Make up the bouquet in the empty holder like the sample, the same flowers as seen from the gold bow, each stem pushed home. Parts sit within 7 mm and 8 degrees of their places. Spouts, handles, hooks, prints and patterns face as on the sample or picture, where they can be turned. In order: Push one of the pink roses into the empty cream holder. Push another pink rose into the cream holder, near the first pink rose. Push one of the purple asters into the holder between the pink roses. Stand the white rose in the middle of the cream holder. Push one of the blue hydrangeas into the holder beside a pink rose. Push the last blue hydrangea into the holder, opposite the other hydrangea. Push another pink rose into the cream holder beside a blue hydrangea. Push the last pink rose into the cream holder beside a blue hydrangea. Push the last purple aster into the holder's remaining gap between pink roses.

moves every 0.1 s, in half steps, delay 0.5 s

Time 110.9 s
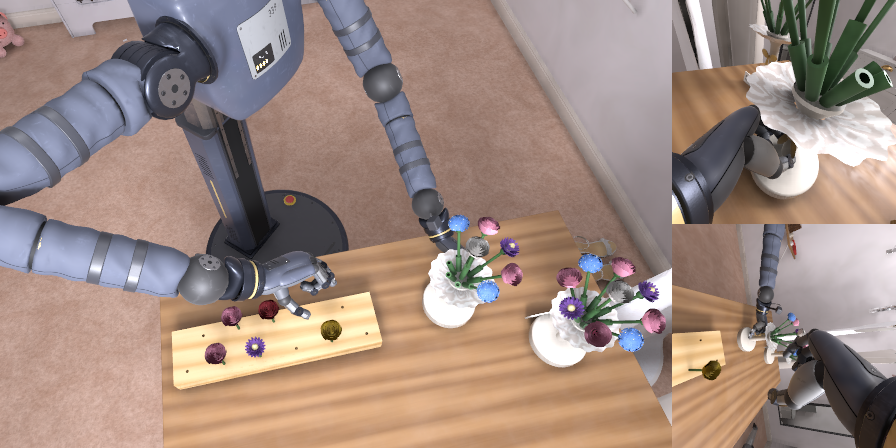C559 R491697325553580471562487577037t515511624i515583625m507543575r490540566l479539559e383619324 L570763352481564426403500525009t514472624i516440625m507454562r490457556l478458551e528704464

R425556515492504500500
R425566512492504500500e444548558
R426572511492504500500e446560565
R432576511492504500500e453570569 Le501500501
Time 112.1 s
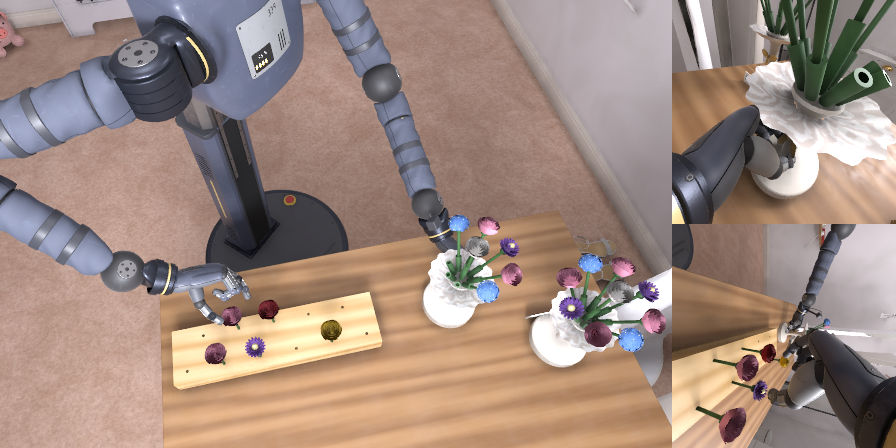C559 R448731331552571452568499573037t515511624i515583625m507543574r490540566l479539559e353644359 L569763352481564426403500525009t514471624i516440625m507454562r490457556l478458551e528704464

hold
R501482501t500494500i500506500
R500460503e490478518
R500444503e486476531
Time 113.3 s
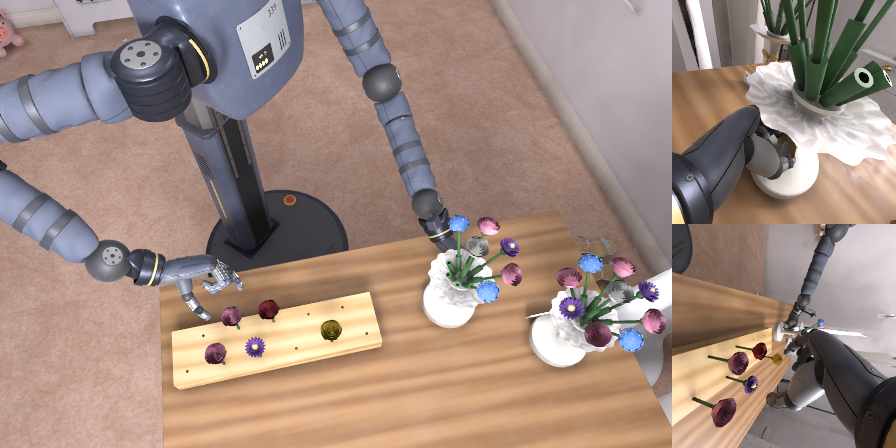C559 R446719331551571452568500573046t514505624i515588625m507543575r490540566l479539559e350636365 L569763352481564426403500525009t514472624i516440625m507454562r490457556l478458551e528704464

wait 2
R499498499499498501500
R499496496
R496496493497496503500
R496494490494492506500
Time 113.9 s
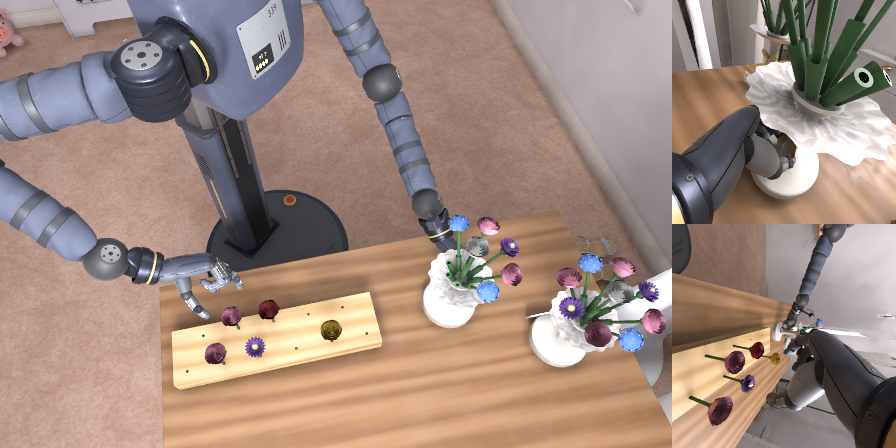C559 R446718331552571452569500573046t514505624i515588625m507543575r490540566l479539559e350636365 L569763352481564426403500525009t514472624i516440625m507454562r490457556l478458551e528704464

R496494487494490506500
R497492486494488508500
R499490482493486510500
R502488482491484508500e516472468
R506488480491482508500e519470462
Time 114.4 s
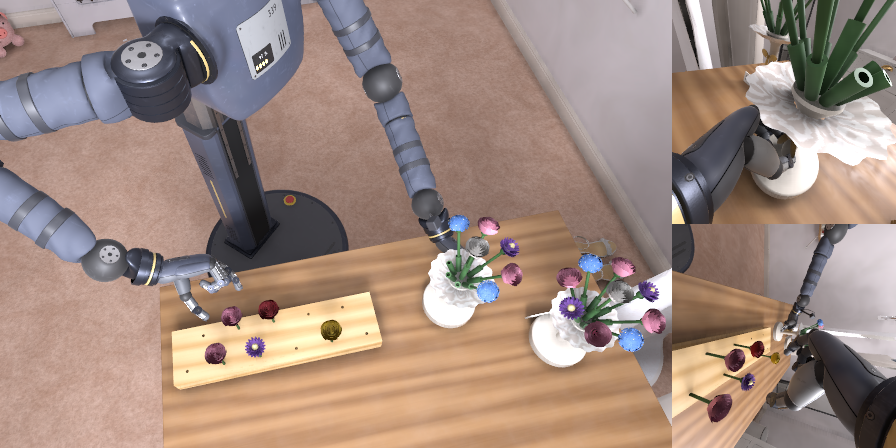C559 R446718330552571452567503575046t514505624i515588625m507543575r490540566l479539559e351634363 L569763352481564426403500525009t514472623i516440625m507454562r490457556l478458551e528704464

R509486480490478510500e523474461
R514486480490476510500e526474458
R519486482491476508500e531478455
R524488485493474510500e536482451
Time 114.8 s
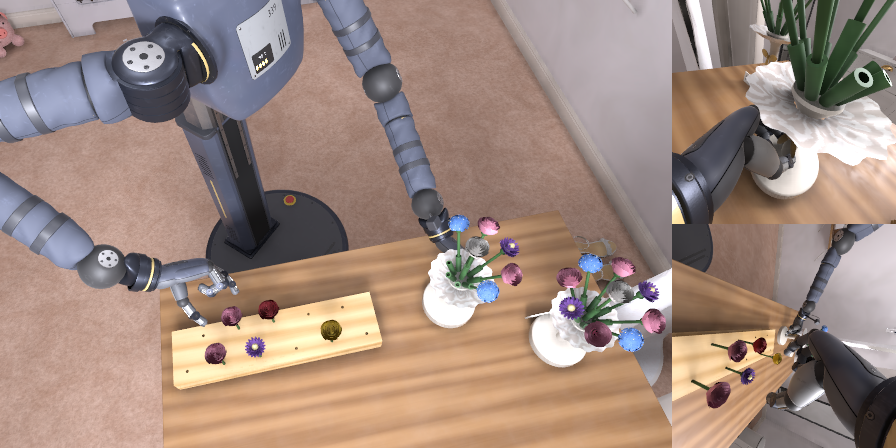C559 R445716326552572453558510581046t514505624i515588625m507543575r490540566l479539559e353629357 L569763352481564426403500525009t514472624i516440625m507454562r490457556l478458551e528704464

R531488489493472510500e536482451
R538490490493470507500e540488449
R544492496494470506500e543494449
R549494502496470504500e546502449
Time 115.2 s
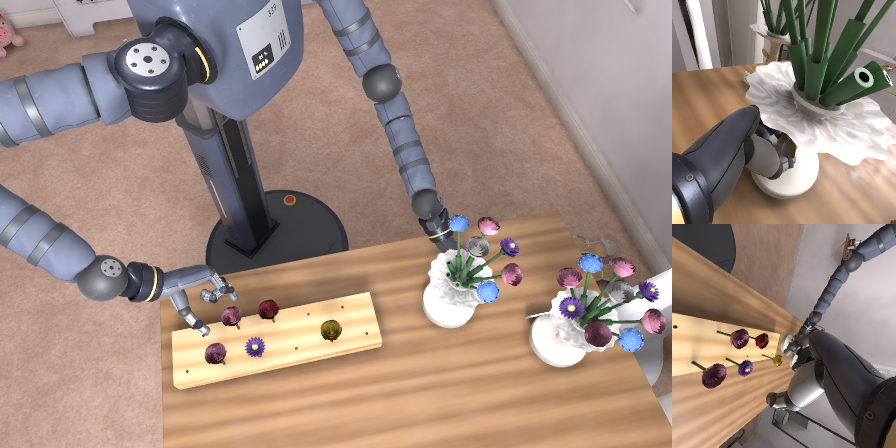C559 R448713322555572457543520588046t514505624i515588625m507543575r490540566l479539559e359623348 L569763352481564426403500525009t514472623i516440625m507454562r490457556l478458551e528704464

R554496509497470503500e547508451
R556498515499470501500e547518454
R558498519501470499500e547526457
R559500523503472497500e547532459
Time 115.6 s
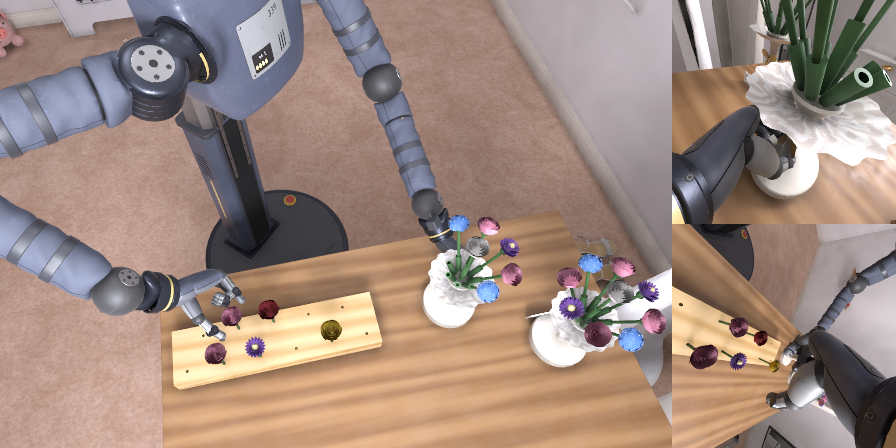C559 R456711320558574466521527594046t514505624i515588625m507543575r490540566l479539559e368621337 L569763352481564426403500525009t514472623i516440625m507454562r490457556l478458551e528704464

R559502526504474496500e541540465
R558502530506476494500e540548472
R555502530507480493500 Le506498503
R549502530509484492500
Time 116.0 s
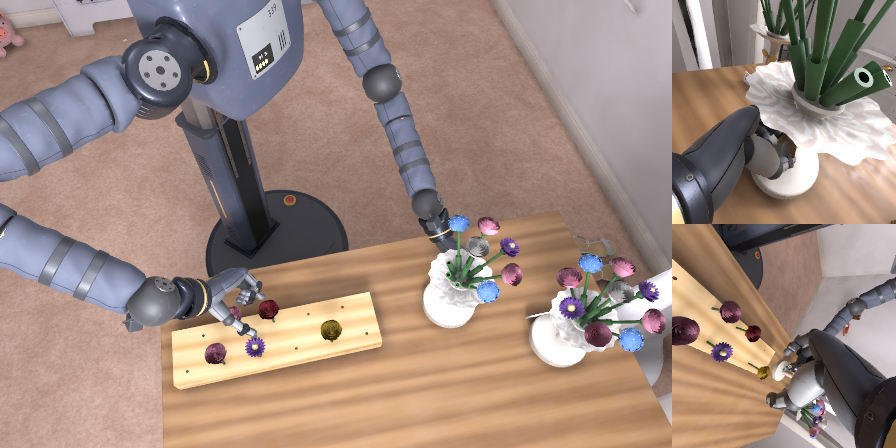C559 R468710323563574479498528596046t514505624i515588625m507543575r490540566l479539559e378624327 L569763352481564426403500525009t514472623i516440625m507454562r490457556l478458551e528704464

R545500526510488490500e523560492 Lt504481494e504500504
R538500522510490490500e517566497
R530504519513494490500e507576507
R523500509511500489500e500570514
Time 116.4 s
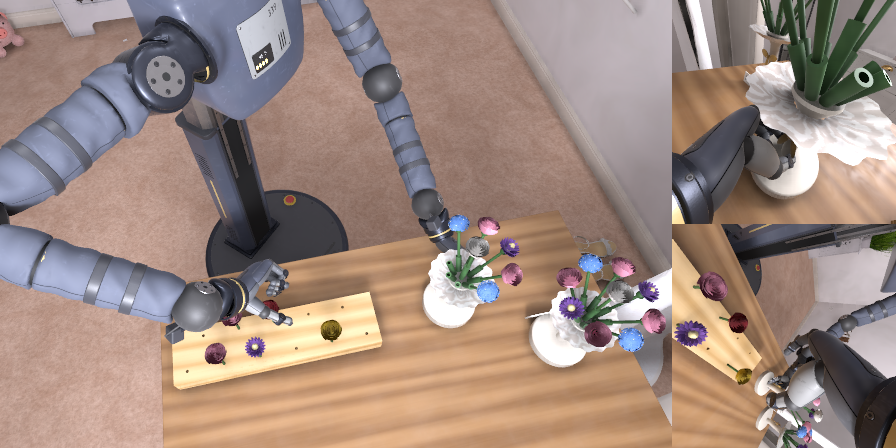C559 R481710329569573495481525595046t514505624i515588625m507543575r490540566l479539559e387635320 L570763352481564426403500525009t514471623i516440625m507454562r490457556l478458551e528704463

R513502502510504490500e494564520
R503504494511506492500e487564527
R493506487511508494500e483560531
R483510480510512496500e479554535
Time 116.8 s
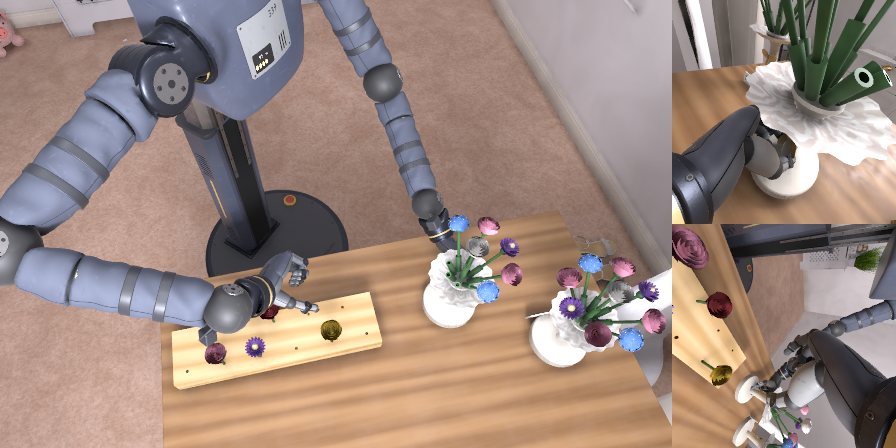C559 R491711335573568507473519595046t514505624i515588625m507543575r490540566l479539559e391649319 L569763352481564426403500525009t514472624i516440625m507454562r490457556l478458551e528704464

R475512474510516496500e473548541
R463514471509516497500e469542545
R455516469507518499500e469538548
R448518467507520501500e467532549
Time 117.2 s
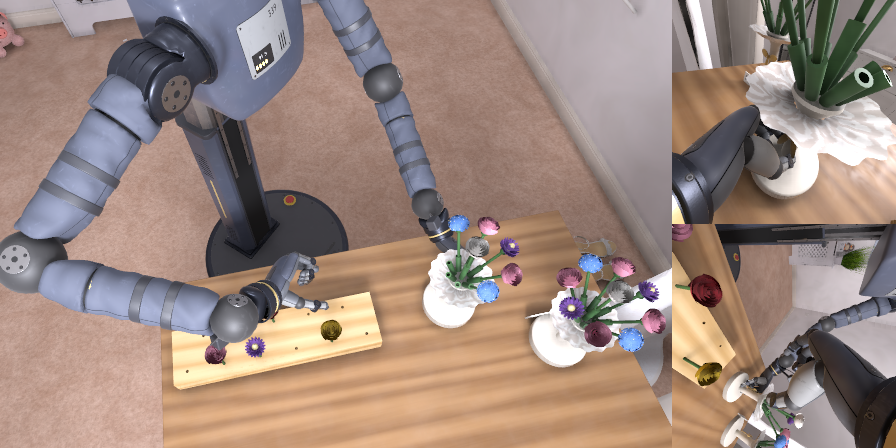C559 R493712335578562511478512597046t514505624i515588625m507543575r490540566l479539559e388663325 L570763352481564426403500525009t514472624i516440625m507454562r490457556l478458551e528704464

R439520467504520504500e464522549
R432518468504520504500e464516549
R430518471503520506500e466512548
R428516473504520507500e467508546
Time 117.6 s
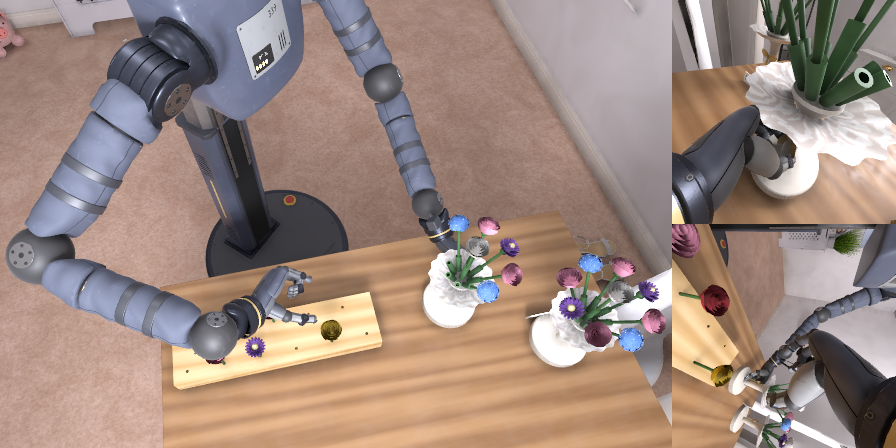C559 R486714328580560506489505599046t514505624i515588625m507543575r490540566l479539559e382673334 L570763352481564426403500525009t514472624i516440625m507454562r490457556l478458551e528704464

R428514475504518507500e470504544
R429512480501516507500e471500539
R432510482500516508500e473496538
R436508487501514507500
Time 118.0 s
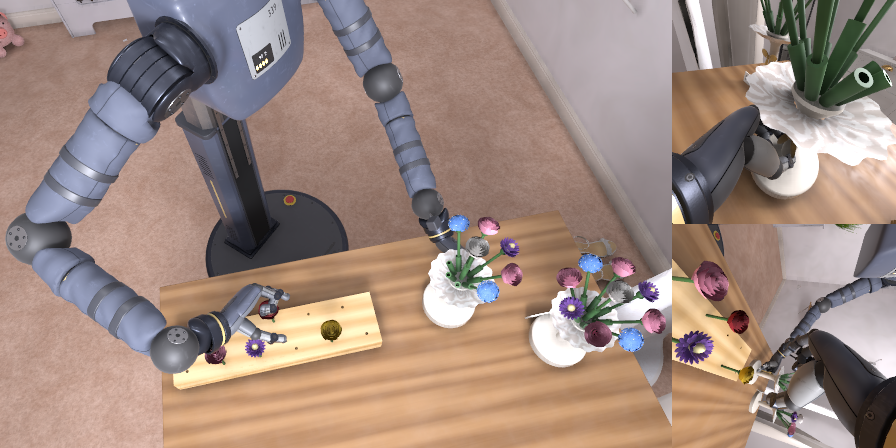C559 R472719320579562496504501600046t514505624i515588625m507543574r490540566l479539559e374677345 L570763352481564426403500525009t514472624i516440625m507454562r490457556l478458551e528704464

R444506488501512507500
R451504490501512507500
R459502493500510506500
R468500496500506503500
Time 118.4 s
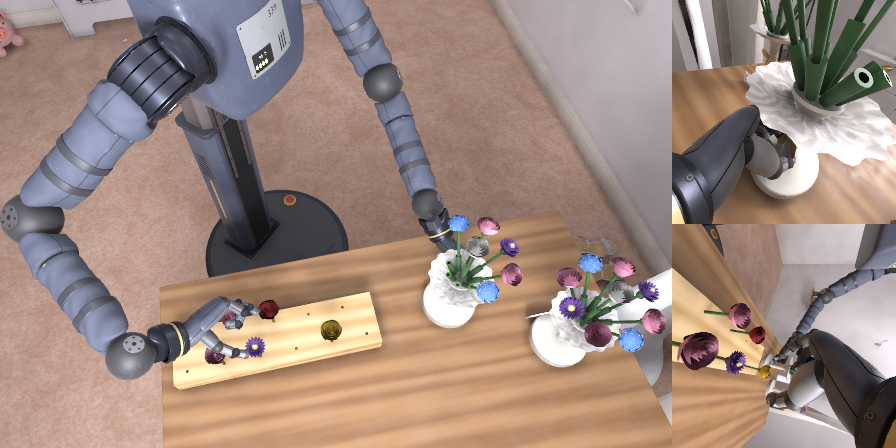C559 R456722315574566487518499598046t514505624i515588625m507543575r490540566l479539559e367677355 L569763352481564426403500525009t514472624i516440625m507454562r490457556l478458551e528704464

R477500500500504503500
R489500500
hold
hold
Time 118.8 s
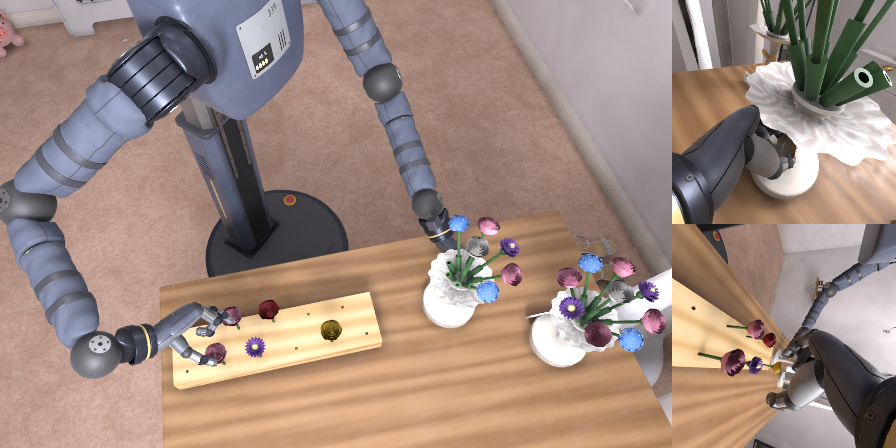C559 R444723312569570481527499596046t514505624i515588625m507543575r490540566l479539559e363676360 L569763352481564426403500525009t514472624i516440625m507454562r490457556l478458551e528704464

hold
R499524501t501506500i500495500e511522506
R500548500e521540510
R501558499t500506500i500495500e523538506
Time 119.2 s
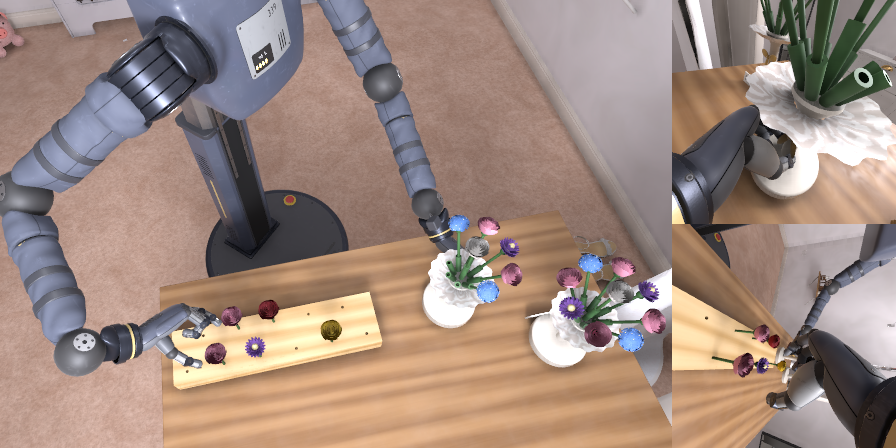C559 R440724311568571479530500595046t514505624i515588625m507543575r490540566l479539559e362675362 L569763352481564426403500525009t514472624i516440625m507454562r490457556l478458551e528704464

R500560500t500505500i500495500
R499552501i500495500
R499540501t500503500i500495500
R499526501t500503500i500495500
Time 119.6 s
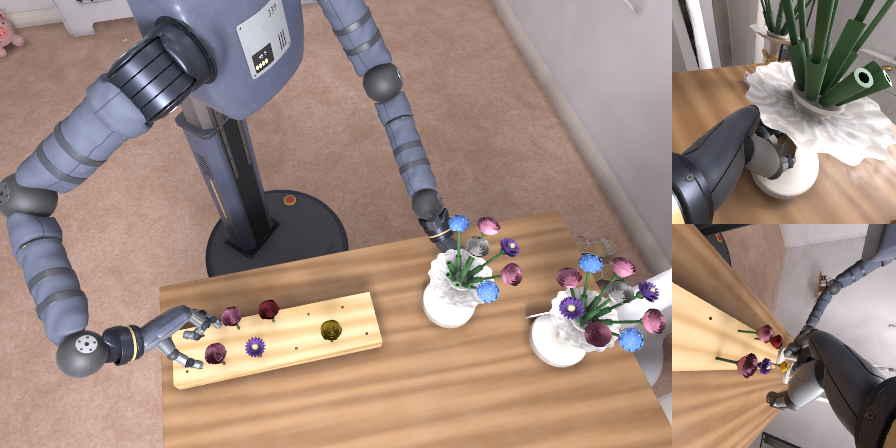C559 R440729311568571479530500595040t515509624i515585625m507543575r490540566l479539559e365680363 L569763352481564426403500525009t514472624i516440625m507454562r490457556l478458551e528704464

R499514501t500504500i500495500
R499506501t500504500i500495500
Rt500504500i500495500
Rt500504500i500495500
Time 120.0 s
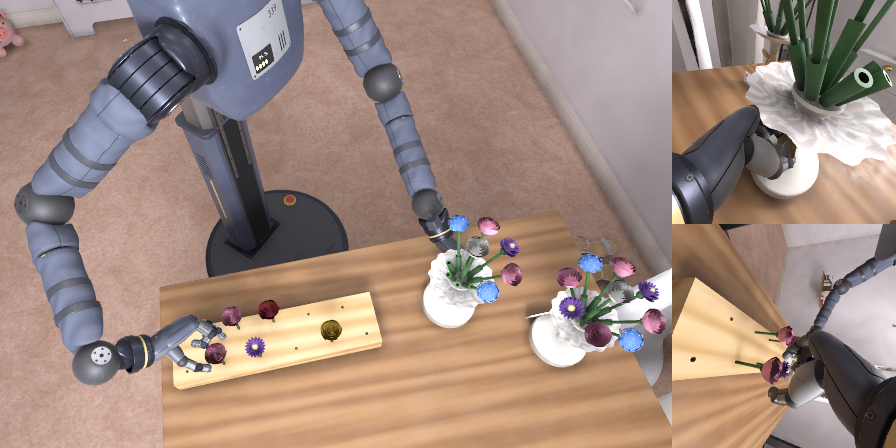C559 R440740311568571479530500596032t515514624i515579625m507543575r490540566l479539559e368685363 L569763352481564426403500525009t514472624i516440625m507454562r490457556l478458551e528704464

R500496500t500504500i500495500
R500480500i500497499m500500499
R500458500t501507499i501493499m500500497r500501498l500501498
R499434501t500509498i501491498r500500497l501501497
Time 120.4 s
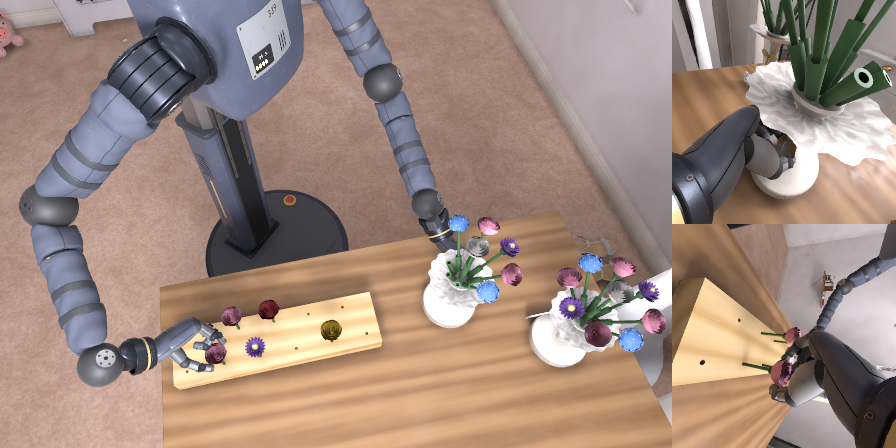C559 R440742311568571479530500596025t515518624i515573625m507543574r490540566l479539559e369685363 L569763352481564426403500525009t514472624i516440625m507454562r490457556l478458551e528704464

R500414503t500511498i501490498m500500497r500500497e477470500
R506404506499500496500i501490498m500500497r500500497l501501498e479470501
R515402510496500493500m500500497r500500497l500500498e484480507
R532408519493500490500m500500497r500500497l500500498e491492508
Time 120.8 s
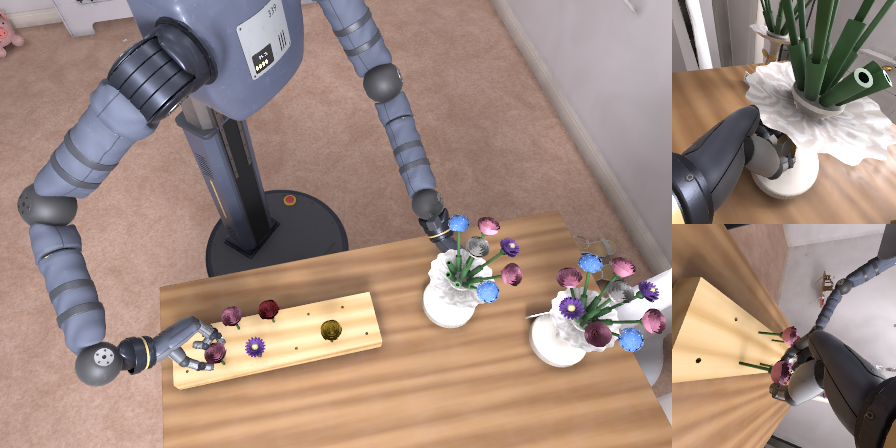C559 R440738311568571479530500595023t515519624i515571625m507543573r490540565l478539559e368684363 L569763352481564426403500525009t514472624i516440625m507454562r490457556l478458551e528704464

R548418529494498489500e497500506
R561430536494498489500t501509498m500500497r500501497l500501498e501504501
R570440540494500489500e506508497
R577454544494500489500m500500497l500501498e510510493
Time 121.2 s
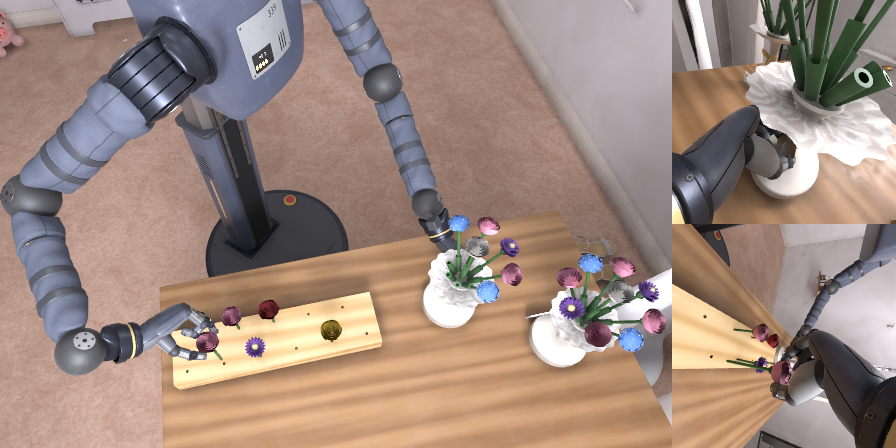C559 R442718312569569478530501595020t515521624i515569625m507544569r490540561l479540555e363678364 L569763352481564426403500525009t514472624i516440625m507454562r490457556l478458551e528704464

R582464549494498489500t501508499r499501498l500501498
R583470550494498489500
R586476550494500489500m500501499r500501499
R589484550493500490500e523508466
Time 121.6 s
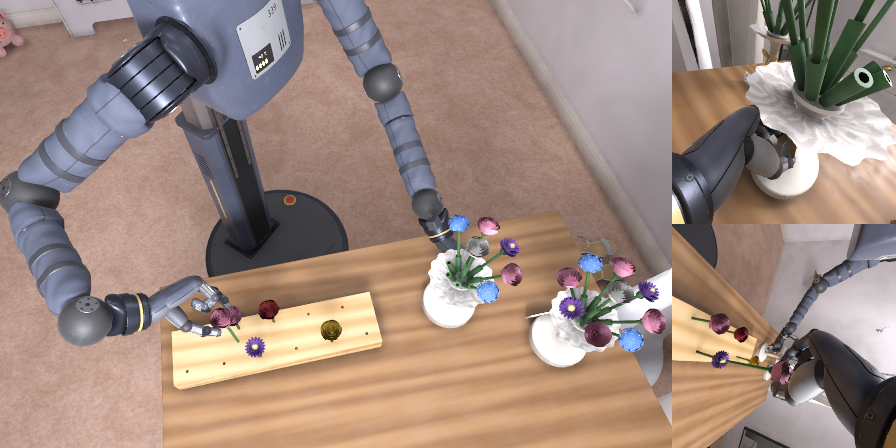C559 R455702319574562475529503596019t515522624i515569625m507544566r490541558l479541553e363679364 L569763352481564426403500525009t514472624i516440625m507454562r490457556l478458551e528704464

R589488550493498490500m500501499r500502499e526504458
R587492552494498489500e533506454
R587494552494498489500e541508451
R589496550493498490500
